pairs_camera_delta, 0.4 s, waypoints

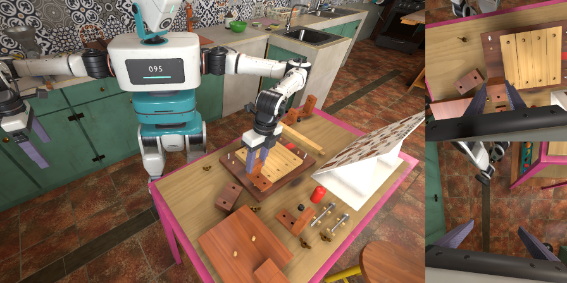R -580 32 697, -1 73 68, 48 60 -64, 128. L 152 86 718, -1 74 67, 82 -38 43, 48. Base. Camera 678, 1 -73 -68

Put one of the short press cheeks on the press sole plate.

R: position x=+0 y=+0 z=+0 rotation rx=-0.1 ry=-0.1 rz=-0.2 | L: position x=-1 y=+2 z=+3 rotation rx=+0.7 ry=+0.0 rz=+0.4 grip=-10 | base forward=+0 left=+0 turn_left=+0.0
